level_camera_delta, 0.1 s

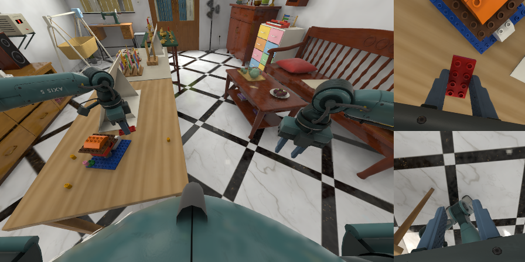R 298 364 256, 0 100 -1, 91 0 -42, 39. L -292 384 384, 0 100 0, -45 0 89, 31. Base. Head -1 46. Camera 509, 0 72 69, 100 0 0

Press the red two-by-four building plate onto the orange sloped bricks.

R500500500 L500500500500500500469
